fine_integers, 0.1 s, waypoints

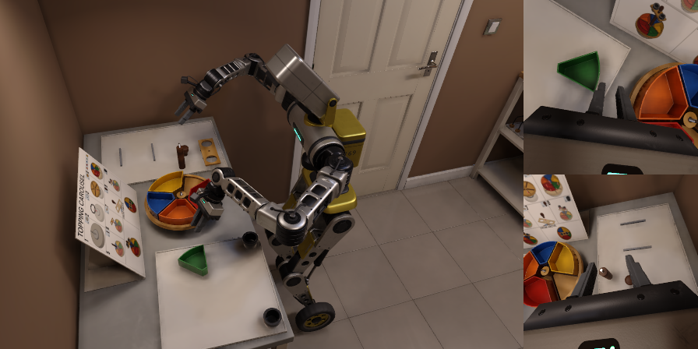R 512 -283 236, 71 9 -70, 13 -99 0, 52. L 525 196 119, 50 13 -86, 28 -96 1, 20. Base. Camera 579 1116 1188, -21 -71 -68, -97 26 3
51192,-28349,23631,-28423,-1824,-12044,5214,52512,19594,11850,-29371,-4163,-8170,2017,0,0,0

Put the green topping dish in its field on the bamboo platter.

51245,-28351,23605,-28433,-1817,-12044,5214,53367,22405,9445,-29335,-4128,-8242,2017,-4,4,2
